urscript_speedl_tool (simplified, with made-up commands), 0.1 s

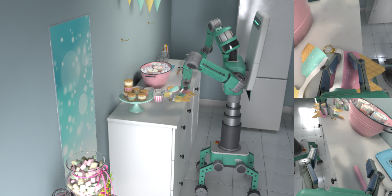R 465 884 3146, -59 57 -57, -73 -7 69, 116. L 316 992 2744, 0 67 74, 100 0 0, 28. Base. Camera 1016, 0 36 93, 100 0 0

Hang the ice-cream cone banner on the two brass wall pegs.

right: speedl(in_tool([0.000, 0.000, 0.000, 0.00, 0.00, 0.00]), a=5)
right: rq_move(0)
left: speedl(in_tool([0.029, 0.000, -0.027, 0.00, 0.00, 0.00]), a=5)
left: rq_move(193)
set_base([0.000, 0.000, 0.00])
